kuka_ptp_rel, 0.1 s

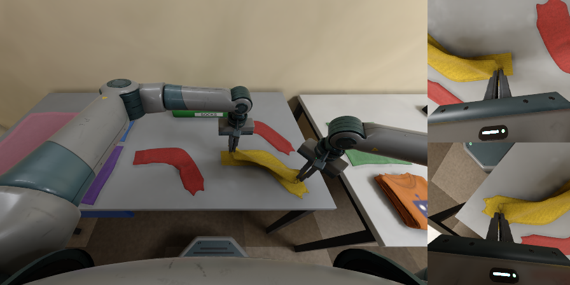R joints 70 71 -87 136 -106 84 -61, 401 -346 859, 0 0 -100, 81 59 0, 4. L joints 81 6 -94 94 81 -86 91, 536 -84 860, 0 0 -100, -3 100 0, 5. Torso joints 705. Base. Head 0 52. Camera 131 -2 1423, 62 0 -79, 0 -100 0

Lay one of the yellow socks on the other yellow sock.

R: PTP_REL {A1 -0.65, A2 -0.14, A3 -0.32, A4 0.08, A5 -0.87, A6 -0.41, A7 0.35}
R: GRIP(0.0)
L: PTP_REL {A1 -0.43, A2 0.08, A3 -0.26, A4 0.25, A5 -0.48, A6 0.22, A7 0.25}
L: GRIP(5.6)
